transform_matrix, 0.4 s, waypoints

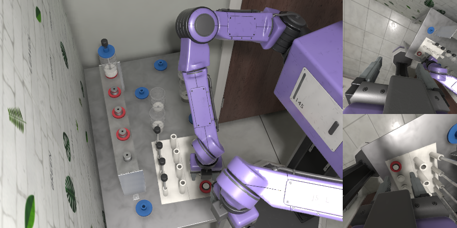R 406 -82 854, -1 -1 -100, 90 -44 0, 54. L 493 144 1184, 0 0 -100, 0 -100 0, 94. Base. Camera 719 317 2020, -24 -48 -85, -90 44 0
right matrix: 0.436 0.900 -0.009 0.406 0.900 -0.436 -0.012 -0.082 -0.015 -0.003 -1.000 0.854; gripper: 0.054
left matrix: 1.000 0.000 0.000 0.493 0.000 -1.000 0.000 0.144 0.000 0.000 -1.000 1.184; gripper: 0.094
base: 0.000 0.000 0.000

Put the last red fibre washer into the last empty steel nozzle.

right matrix: 0.428 0.904 0.000 0.396 0.904 -0.428 0.004 -0.071 0.004 -0.002 -1.000 0.776
left matrix: 1.000 0.000 0.000 0.494 0.000 -1.000 0.000 0.143 0.000 0.000 -1.000 1.184
